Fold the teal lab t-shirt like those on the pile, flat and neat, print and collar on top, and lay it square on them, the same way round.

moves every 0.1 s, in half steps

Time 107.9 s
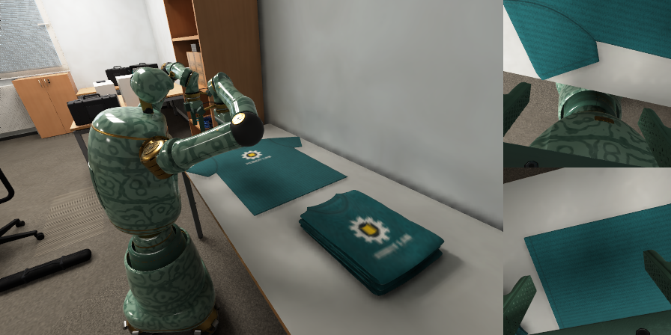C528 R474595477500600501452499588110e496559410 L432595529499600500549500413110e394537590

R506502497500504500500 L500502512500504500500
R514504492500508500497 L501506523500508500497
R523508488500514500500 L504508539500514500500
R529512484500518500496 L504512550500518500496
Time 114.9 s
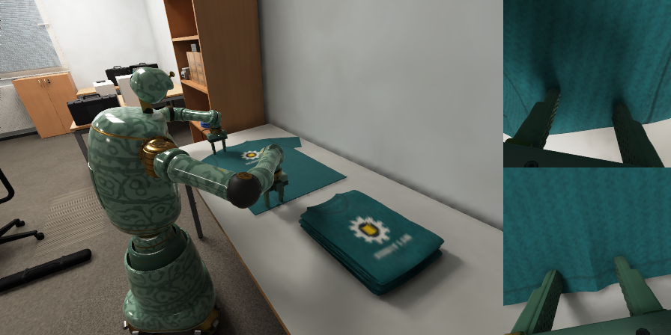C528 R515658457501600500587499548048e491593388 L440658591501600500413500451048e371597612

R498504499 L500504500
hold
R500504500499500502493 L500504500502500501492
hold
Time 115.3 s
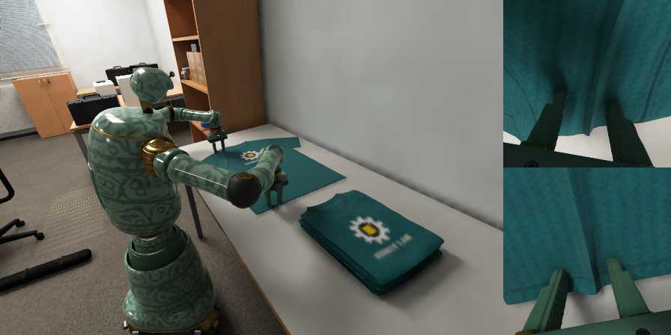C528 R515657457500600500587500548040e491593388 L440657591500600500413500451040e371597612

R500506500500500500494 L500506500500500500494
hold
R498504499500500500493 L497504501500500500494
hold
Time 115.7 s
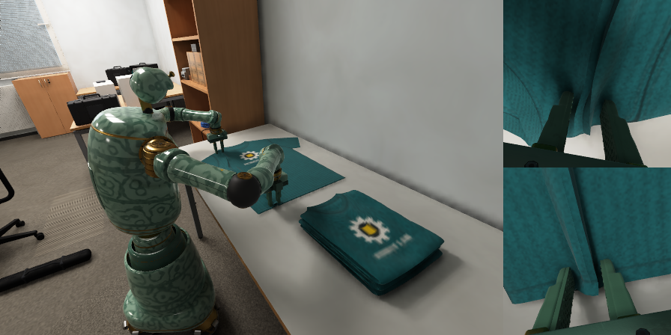C528 R515658457501600500587499549028e491593388 L440657591501600500413501451029e371597612

R498506499500500500494 L500506500500500500493
hold
R500504500499500502493 L498504499499500502494
hold
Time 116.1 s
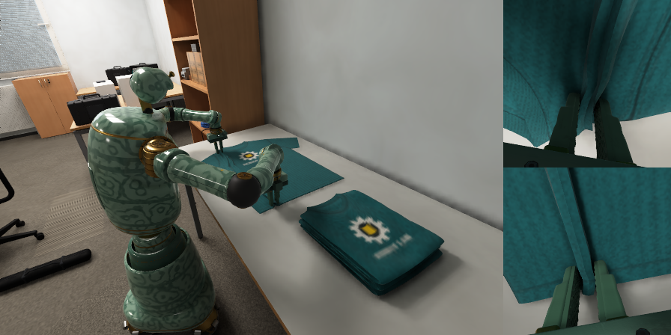C528 R515657457500600500587500549016e491593388 L440657591500600500413500451017e371597612

R500506500500500500494 L500506500500500500493
hold
R498504499500500500496 L497504501502500501497
hold
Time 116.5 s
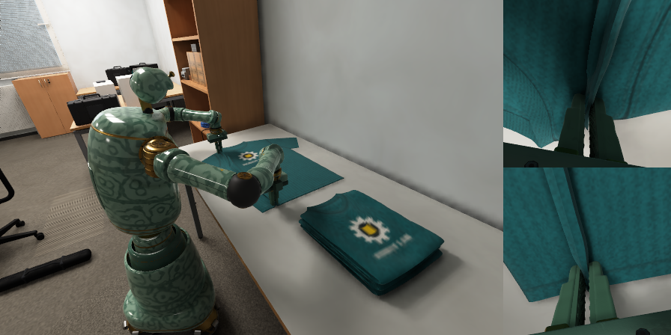C528 R515657457501600500587499549006e491593388 L440657591501600500413501451007e371597612

L500506500
hold
R501506498
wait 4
L499504502
hold
hold
L498506499
R500504500
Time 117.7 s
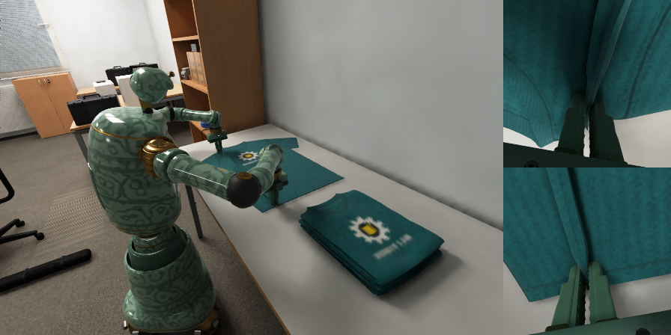C528 R515657457500600500587499549006e491593388 L440657591500600501413501451007e372597612

hold
R500506500
L500504500
hold
L500506500
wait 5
R500504500
L500504500
hold
R498506499
hold
L500506500
hold
R500504500
hold
R500506500
L497504501
hold
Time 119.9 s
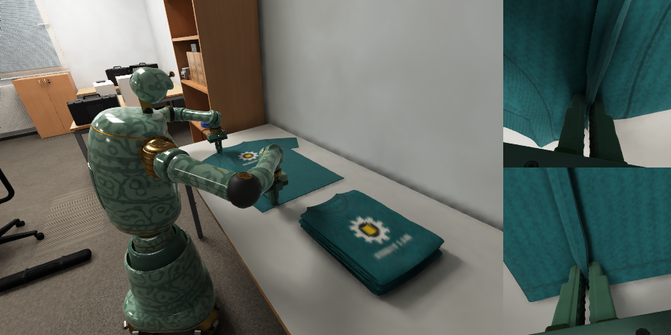C528 R515658457501600500587499548006e491593388 L440657591500600501413501451007e372597612

L500506500
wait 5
L500504500
hold
hold
R499504497 L500506500
hold
R500506500
hold
hold
L500504500
hold
L500506500
R500504500
hold
hold
R500506500
hold
hold
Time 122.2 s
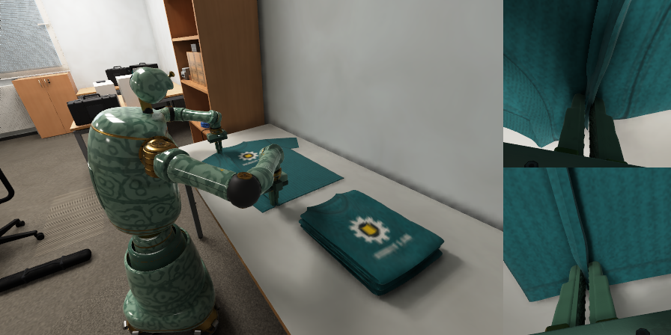C528 R515658457501600500587499548006e491593388 L440657591500600501413501451007e372597612

R500500500 L500498500
R500492500 L499492502
R503482499 L501480503
R504470500 L503470504
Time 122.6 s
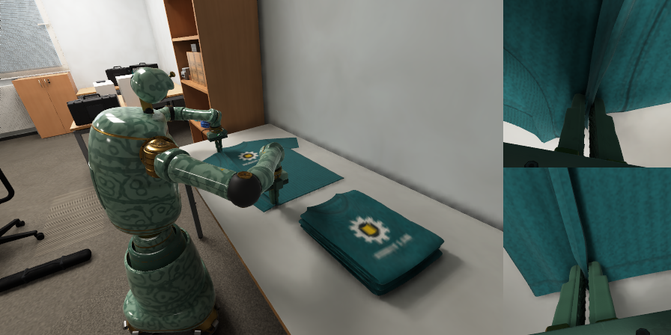C528 R515655457500600500587500548006e491592388 L441655592500600501413500451006e371596612

R508464502 L505464503
R509464505 L509464505
R510464506 L509464505497502501500
R511464504 L509464508
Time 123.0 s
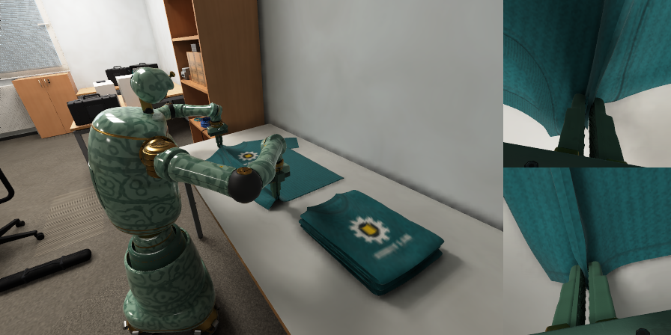C528 R517647458500600500587500549006e492589389 L442647593500600499412500452006e373593612

R513464505499500502500 L511462509500500500500
R515464506 L514462508
R517462507 L516462509
R516462509 L515462511
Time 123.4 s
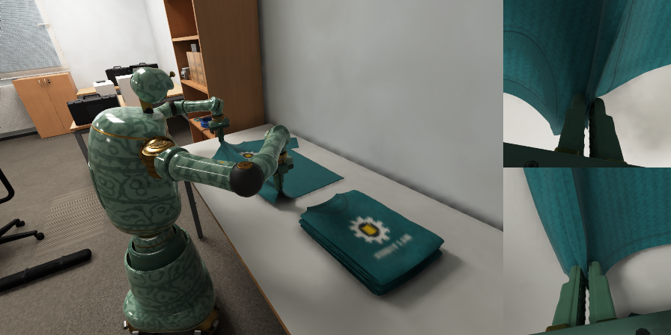C528 R521640460500600500587500549006e494586391 L446639595500600500412500452006e375590612

R512468507 L511468509
R509478505 L509478505
R506490501
R502496501 L502496501
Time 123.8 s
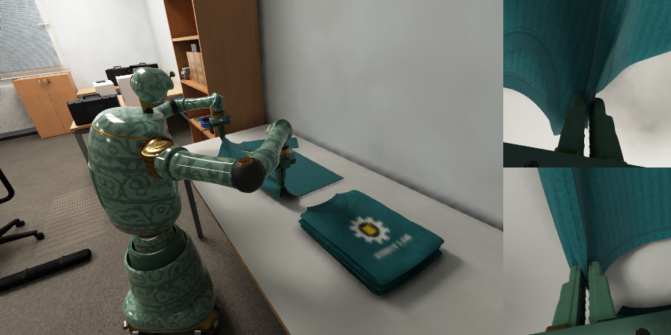C528 R522636461499600500587501549006e495584393 L447636596500600500412500452006e377588612

hold
hold
hold
hold
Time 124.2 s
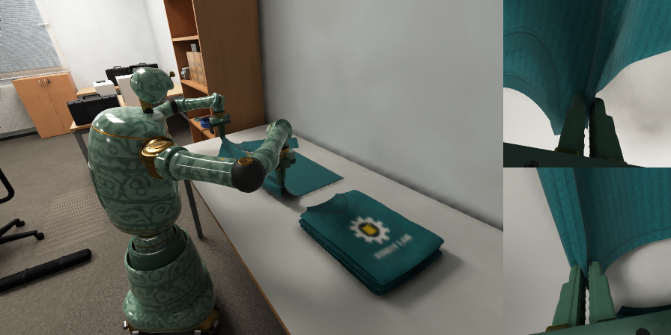C528 R522636461500600500587500549006e495584393 L447636596500600500412500452006e377588612

hold
hold
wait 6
R503494499 L502494501
R508490502 L505488503
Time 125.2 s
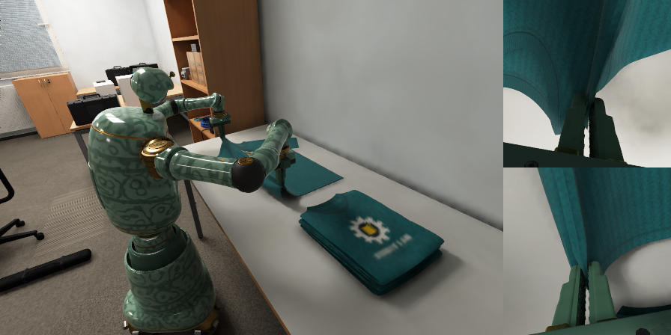C528 R523635461500600500587500549006e495584393 L448635596500600500412500452006e378588612

R512484507 L510482506
R514478508 L516478509
R519472511 L519472511
R524466511 L522466514500500500500
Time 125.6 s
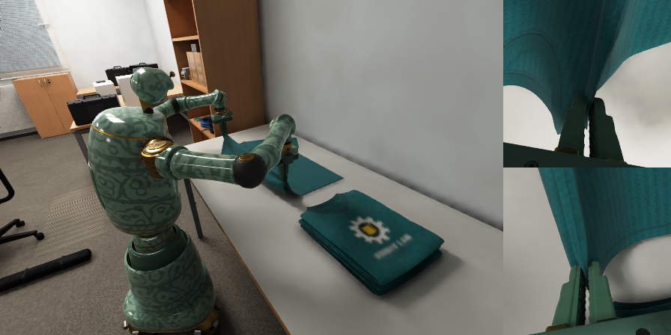C528 R526631463500600500587500549006e496582396 L451631598500600500412500452006e381586611

R525464512 L524464514
R525464512 L524464514
R525466512 L524464514
R526464515 L523464515
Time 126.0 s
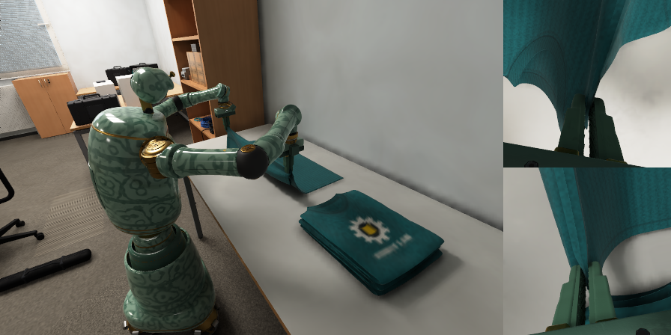C528 R531625465499600500587501549006e498578401 L456625600500600500412500452006e386582610

R526464515 L523464515
R524464514 L524464514
R525464512 L524464514
R525464512 L524464514
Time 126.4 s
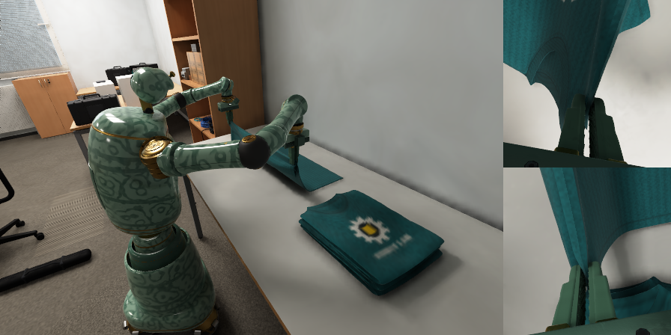C528 R537616468499600500587501549006e499574407 L462616604500600500412499452006e392578608

R527464513 L524462514
R525464512 L524462514
R525464512 L523462515
R525464512 L523464515
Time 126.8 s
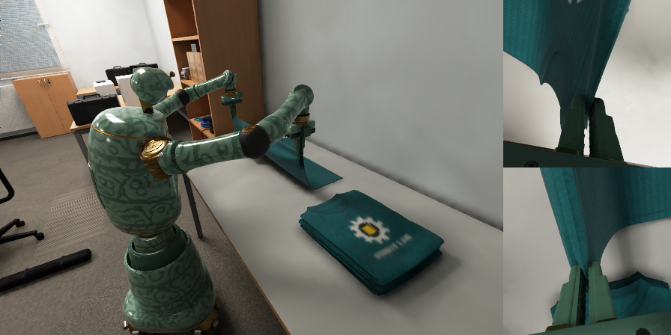C528 R543609471500600500587500549006e500569414 L467609607500600499412499452006e398573605

R526464515 L523464515
R524464514 L523466513
R521470512 L519468511
R518474508 L516474509
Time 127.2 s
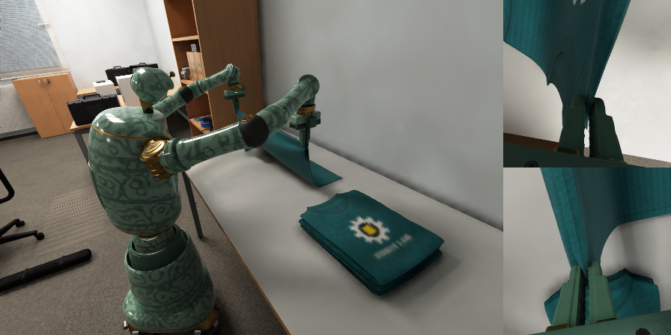C528 R548602474500600500587500549006e500564422 L472602610500600499412499452006e404569601

R513480505 L512480507
R510486503 L509486505
R503492502
L499496502
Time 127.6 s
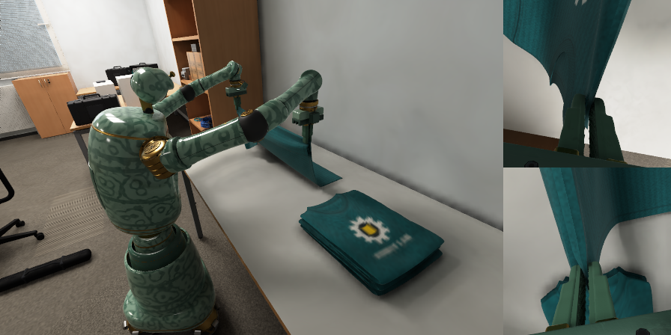C528 R550599475500600500587500549006e500562426 L474599611500600500412500452006e407567599

hold
hold
L498498499
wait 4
R498504499501500498500 L498506499
R497512498 L497514498501498498500
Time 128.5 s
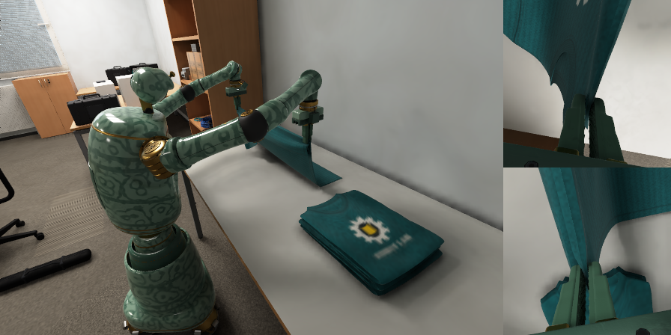C528 R550599475501600500587499549006e500562425 L474599611500600500412500452006e407567599

R491522495502500497500 L493522496502498497500
R488526493503500495500 L488526493503500495500
R481524489503500495500 L483524490503500495500
R477518487504500493500 L477520487503500495500
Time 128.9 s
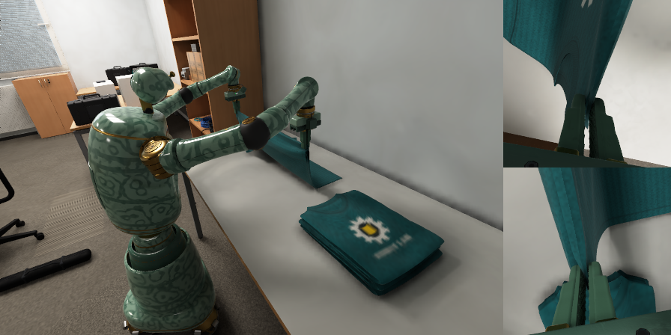C528 R548605474504600502587496548006e500566418 L472605610503600502413503451006e402572603

R470514483503500495500 L471514486503500495500
R465512480503500495500 L466512483503500495500
R463512479503500495500 L465512480503500495500
R463512479503500495500 L463512479503500495500
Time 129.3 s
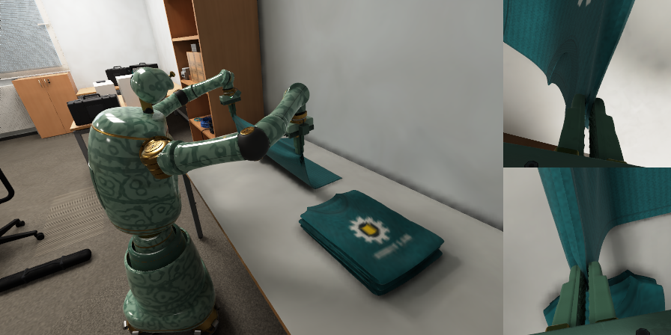C528 R541608471508600504587491548006e499570408 L466608607507600504413508451006e393574607

R465514480502500497500 L467514481503500495500
R469518482502500497500 L468518484502500497500
R470520483503500495500 L471520486502500497500
R472524484503500495500 L472522484503500495500
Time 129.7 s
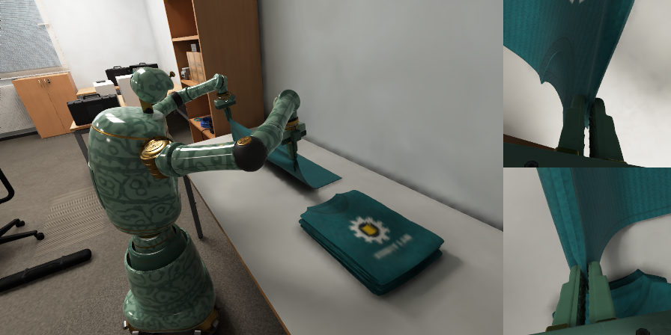C528 R535612467512599506587487548006e497573399 L460612603511599506414513451006e385577610

R472524484502500497500 L472524484
R474526485502500497500 L473526487502500497500
R476526486502500497500 L475526488500500496500
R477526485502500497500 L476526486502500497500
